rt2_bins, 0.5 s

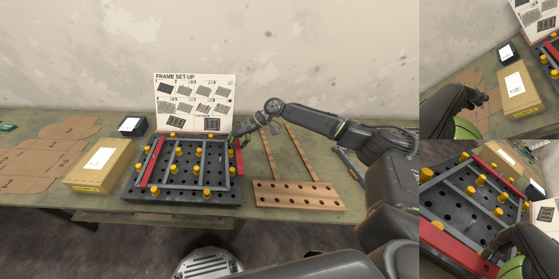R 497 -215 922, -2 2 -100, 22 97 2, 19, tips 14 31 123, 23 65 124, 5 65 124, -10 43 56, -22 42 51. L 303 431 1179, 0 0 -100, -100 0 0, 96, tips 15 12 123, 21 -106 124, 4 -106 125, -13 -107 122, -28 -104 102. Base. Head -10 45. Camera 102 -14 1390, 70 -12 -71, -18 -98 0

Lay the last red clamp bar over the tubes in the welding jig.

0 110 176 128 129 126 130 243 128 128 128 128 128 128 128 128 128 128 128 128 128 128 128 128 128 128 128 128 128 0 128 128 128 128 128 128 128 128 128 128 128 128 128 128 128 128 128 128 128 128
